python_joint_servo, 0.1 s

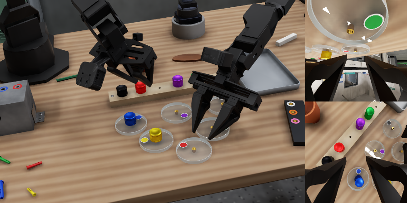R joints 31 13 105 25 62 66, 358 -197 798, -16 34 -93, 74 66 12, 40. L joints 52 53 57 -4 14 5, 507 -100 756, 52 -64 -57, 78 63 0, 36. Camera 1090 -263 1258, -81 10 -57, 18 98 -9
right.servo_j([0.550, 0.221, 1.841, 0.442, 1.079, 1.156])
right.gripper.move(0.040)
left.servo_j([0.911, 0.933, 1.001, -0.075, 0.246, 0.079])
left.gripper.move(0.036)

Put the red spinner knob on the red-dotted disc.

right.servo_j([0.548, 0.162, 1.960, 0.548, 1.042, 1.150])
